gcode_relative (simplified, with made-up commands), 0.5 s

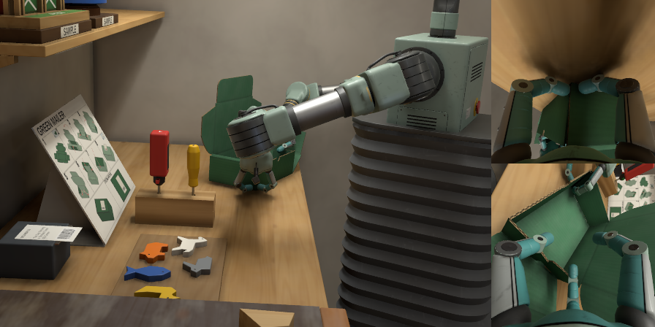R 547 -141 956, 5 85 -53, 86 23 45, 68, tips 0 -42 145, 36 21 145, -37 21 145. L 477 69 872, 18 -40 -90, 56 79 -24, 19, tips 0 18 129, 12 -7 128, -19 -10 133. Base. Camera -312 1636 1438, 45 -85 -27, -88 -48 5

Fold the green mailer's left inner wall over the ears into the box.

T1 G91 G1 X0.0 Y0.7 Z0.1 A0.0 B0.0 C0.0 S78.8
T2 G91 G1 X-0.2 Y2.3 Z-5.6 A22.6 B-1.0 C4.6 S0.0
T2 M100 (thumb) 0.0 -1.1 -0.5
T2 M100 (index) -0.5 0.9 -1.0
T2 M100 (middle) 0.5 -0.2 -0.1
